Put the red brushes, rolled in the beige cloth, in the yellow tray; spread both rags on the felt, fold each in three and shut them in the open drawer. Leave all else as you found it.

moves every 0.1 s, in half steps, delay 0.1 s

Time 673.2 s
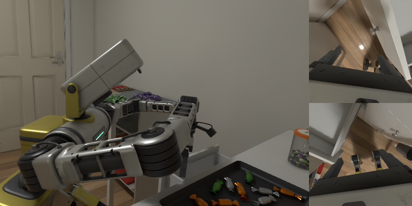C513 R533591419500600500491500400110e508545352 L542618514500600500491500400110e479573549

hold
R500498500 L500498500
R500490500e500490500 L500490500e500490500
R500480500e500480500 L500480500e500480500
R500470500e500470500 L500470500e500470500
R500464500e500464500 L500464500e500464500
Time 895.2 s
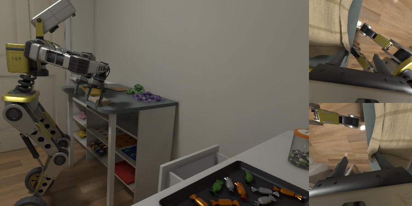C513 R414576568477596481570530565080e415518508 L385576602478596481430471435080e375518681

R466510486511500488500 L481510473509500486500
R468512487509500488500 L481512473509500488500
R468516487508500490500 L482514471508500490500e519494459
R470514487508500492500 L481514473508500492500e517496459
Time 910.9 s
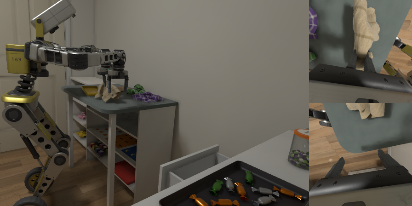C513 R452558566500600500577500564100e415512505 L426558615507600506419509442020e380503673

R482498545512504511500 L479490565508504492500
R482498545514502511500 L479492565508504492500
R480498545514502511500 L479492565508504492500
R480498545513504513500 L480490563510502492500
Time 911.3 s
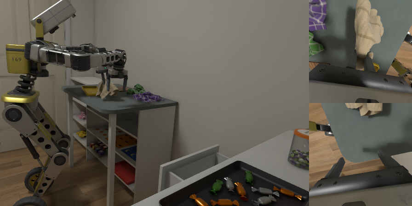C513 R447558577491599511579500562100e416513509 L421556630515598512418519446020e374501684

R482498545512504513500 L480490563510502492500
R482498545512504511500 L479492565508504492500
R480498545512504511500 L479492565508504492500
R476504546514504511500e503506513 L476496560506504491500
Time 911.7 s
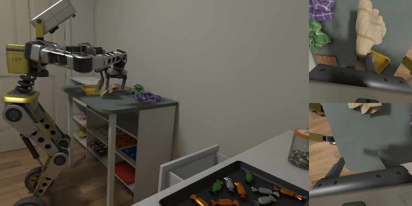C513 R443557587483596520580502560100e418516514 L416554644522596518419528449020e365499695

R471510547513504513500e503512515 L473500556506504491500
R469514548512504513500e502516517 L470502555504502493500
R471514549512504513500 L470502555504502493500
R471514549512504513500 L471502555504504491500e437502537
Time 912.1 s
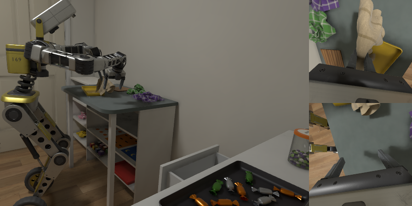C513 R437559597475592529582504557100e418518517 L411554657528594521419535452020e353500704

R469514548512504513500 L472502553504504491500e430500538
R471514549512504511500 L472502553502504490500
R471514547513504513500 L470502553502504492500
R471512547513504513500 L470502555504502493500
